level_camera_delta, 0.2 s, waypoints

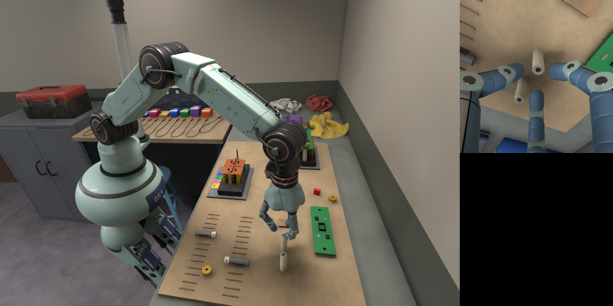R 93 506 473, 0 100 0, 97 0 -24, 30, tips 0 -23 147, 20 12 146, -20 12 147. Base. Camera 1455, -5 50 87, 100 9 0

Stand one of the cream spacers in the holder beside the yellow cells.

R501505501499500499499t500500500i500500500m500500500
